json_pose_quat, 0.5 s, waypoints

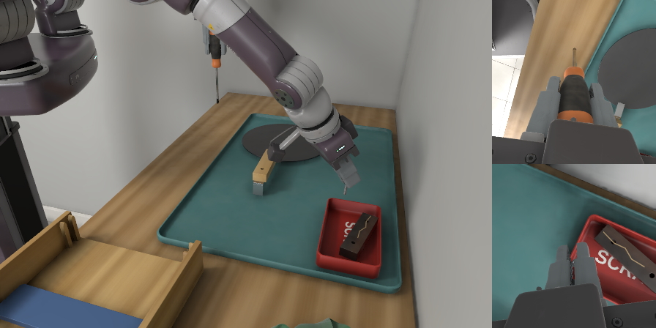R 670 -359 95, 53 9 -84, 17 -99 0, 8. L 456 68 239, 0 0 -100, 98 -22 0, 30. Base. Camera 402 -921 456, 12 86 -49, 99 -13 0
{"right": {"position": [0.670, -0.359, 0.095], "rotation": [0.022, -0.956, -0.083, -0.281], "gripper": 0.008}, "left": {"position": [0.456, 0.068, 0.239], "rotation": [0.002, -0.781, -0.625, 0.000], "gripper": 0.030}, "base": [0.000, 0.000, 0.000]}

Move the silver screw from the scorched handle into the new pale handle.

{"right": {"position": [0.592, -0.231, 0.102], "rotation": [0.048, -0.946, -0.168, -0.274], "gripper": 0.000}, "left": {"position": [0.455, 0.069, 0.239], "rotation": [0.001, -0.781, -0.625, 0.000], "gripper": 0.021}}
